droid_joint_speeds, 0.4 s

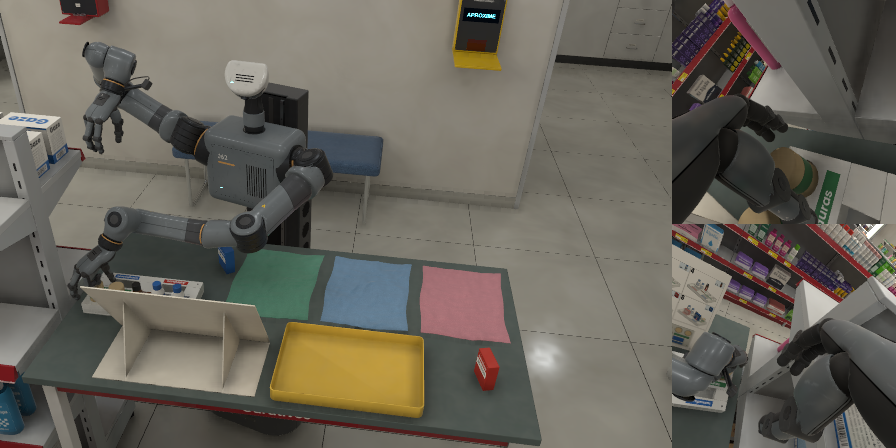R joints 116 117 -67 118 -73 95 -145, 372 -278 444, 1 -1 -100, 100 -8 1, 58, tips 17 10 124, 27 84 124, 6 84 124, -13 40 67. L joints 76 4 -75 77 40 -69 67, 549 -253 78, -2 -2 -100, -90 44 1, 91, tips 17 7 124, 28 -100 125, 6 -101 125, -13 -40 67. Torso joints 592. Base. Camera 1549 848 1200, -78 -29 -55, -38 92 4

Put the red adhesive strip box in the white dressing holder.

[0.00, 0.00, 0.00, 0.00, 0.00, 0.00, 0.00, 0.40, 0.000, 0.000, 0.000, 0.000, 0.000, 0.000, 0.000, 0.000, 0.000, 0.000, 0.000, 0.000, 0.13, 0.05, 0.18, 0.10, 0.12, -0.19, -0.07, 0.06, 0.000, 0.000, 0.000, 0.000, 0.000, 0.000, 0.000, 0.000, 0.000, 0.000, 0.000, 0.000, 0.000, 0.000, 0.000, 0.000]
